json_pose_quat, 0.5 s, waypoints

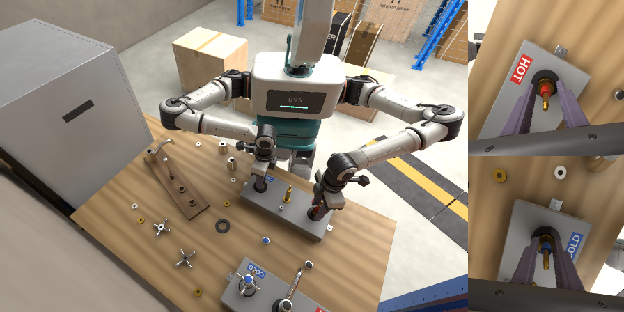R 349 -96 78, 0 0 -100, -96 28 0, 25. L 447 112 86, 0 0 -100, 98 21 0, 38. Base. Camera 863 -117 870, -62 -10 -78, -13 99 -3
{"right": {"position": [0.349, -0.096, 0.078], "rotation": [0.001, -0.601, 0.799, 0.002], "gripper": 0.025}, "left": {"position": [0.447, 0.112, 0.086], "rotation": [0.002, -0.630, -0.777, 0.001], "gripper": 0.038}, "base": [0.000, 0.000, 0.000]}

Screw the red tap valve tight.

{"right": {"position": [0.348, -0.097, 0.077], "rotation": [-0.002, -0.090, 0.996, 0.003], "gripper": 0.015}, "left": {"position": [0.447, 0.111, 0.086], "rotation": [0.000, -0.130, -0.991, 0.000]}}
